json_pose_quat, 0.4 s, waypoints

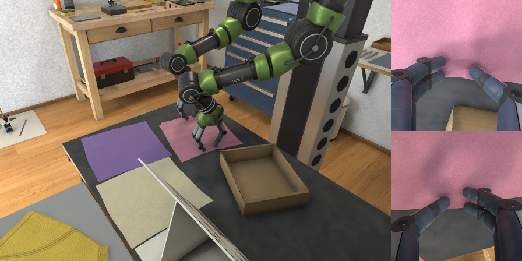R 351 -183 22, 3 0 -100, 98 -17 3, 17, tips 0 -18 145, 12 16 146, -12 16 146. L 388 14 18, 3 3 -100, -99 17 -2, 32, tips 0 26 146, 12 -23 146, -12 -24 147. Base. Camera 826 645 617, -43 -70 -58, -86 51 1
{"right": {"position": [0.351, -0.183, 0.022], "rotation": [0.013, 0.766, 0.643, 0.011], "gripper": 0.017, "thumb": [0.000, -0.018, 0.145], "index": [0.012, 0.016, 0.146], "middle": [-0.012, 0.016, 0.146]}, "left": {"position": [0.388, 0.014, 0.018], "rotation": [0.020, -0.644, 0.764, 0.001], "gripper": 0.032, "thumb": [0.000, 0.026, 0.146], "index": [0.012, -0.023, 0.146], "middle": [-0.012, -0.024, 0.147]}, "base": [0.000, 0.000, 0.000]}

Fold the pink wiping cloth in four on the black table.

{"right": {"position": [0.352, -0.183, 0.022], "gripper": 0.026, "thumb": [0.000, -0.023, 0.145], "index": [0.012, 0.021, 0.146], "middle": [-0.012, 0.021, 0.146]}, "left": {"position": [0.387, 0.016, 0.014], "rotation": [0.022, -0.644, 0.764, -0.001], "gripper": 0.034, "thumb": [0.000, 0.028, 0.147]}}
